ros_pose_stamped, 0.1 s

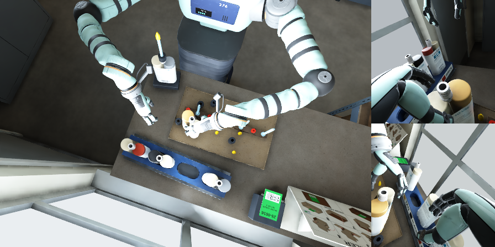R 566 -85 311, -13 22 -97, 86 51 0, 40, tips 13 13 105, 18 65 105, 3 65 105. L 539 65 218, -23 -33 -91, -82 58 0, 65, tips 12 -1 104, 18 -79 105, 4 -78 105. Base. Camera 721 90 1061, -20 -7 -98, -31 95 0
right_pose: {position: {x: 0.5665, y: -0.0854, z: 0.3108}, orientation: {x: -0.489, y: -0.863, z: -0.061, w: 0.112}}
right_gripper: {position: 0.0398}
right_thumb: {thumb_x: 0.0128, thumb_y: 0.0127, thumb_z: 0.1045}
right_index: {index_x: 0.0176, index_y: 0.0650, index_z: 0.1048}
right_middle: {middle_x: 0.0031, middle_y: 0.0652, middle_z: 0.1052}
left_pose: {position: {x: 0.5388, y: 0.0647, z: 0.2178}, orientation: {x: 0.450, y: -0.869, z: 0.096, w: 0.184}}
left_gripper: {position: 0.0653}
left_thumb: {thumb_x: 0.0124, thumb_y: -0.0006, thumb_z: 0.1043}
left_index: {index_x: 0.0178, index_y: -0.0787, index_z: 0.1052}
left_middle: {middle_x: 0.0036, middle_y: -0.0783, middle_z: 0.1050}
base: {forward: 0.0000, left: 0.0000, turn_left: 0.000}

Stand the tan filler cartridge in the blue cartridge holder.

right_pose: {position: {x: 0.5667, y: -0.0854, z: 0.3107}, orientation: {x: -0.489, y: -0.863, z: -0.061, w: 0.112}}
right_gripper: {position: 0.0395}
right_thumb: {thumb_x: 0.0126, thumb_y: 0.0124, thumb_z: 0.1043}
right_index: {index_x: 0.0176, index_y: 0.0656, index_z: 0.1047}
right_middle: {middle_x: 0.0032, middle_y: 0.0652, middle_z: 0.1052}
left_pose: {position: {x: 0.5341, y: 0.0576, z: 0.1982}, orientation: {x: 0.449, y: -0.869, z: 0.096, w: 0.184}}
left_gripper: {position: 0.0654}
left_thumb: {thumb_x: 0.0124, thumb_y: -0.0004, thumb_z: 0.1042}
left_middle: {middle_x: 0.0034, middle_y: -0.0782, middle_z: 0.1048}
